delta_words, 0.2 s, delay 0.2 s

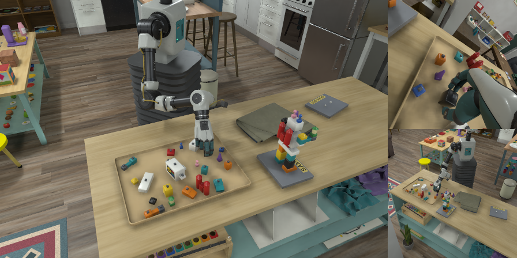R 53 796 872, 0 100 0, 14 0 -99, 42, tips 15 18 124, 23 75 125, 6 76 125, -10 40 66, -21 39 60. Base. Camera 833, 0 62 79, 100 1 0

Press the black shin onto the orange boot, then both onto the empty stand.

R right 0 close 10t500505500i500495500m500495500r500500500l501500500 B500500500
